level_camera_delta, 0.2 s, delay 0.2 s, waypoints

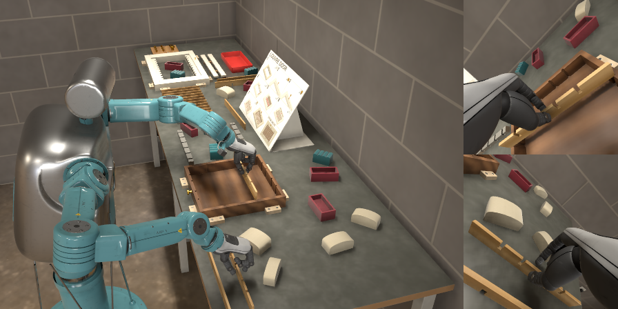R 4 941 954, 7 100 2, 97 -8 21, 7, tips 15 31 124, 16 63 125, 6 43 75. L 29 903 1383, -1 100 5, -93 1 -36, 0, tips 15 -39 124, 16 -55 125, 6 -45 63. Base. Camera 978, -1 52 86, 100 2 0

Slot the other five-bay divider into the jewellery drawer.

R500507500500499500493t499507500i500493500m500500499 L500501499503490501500t501490497i502510496m500500500 B500500500
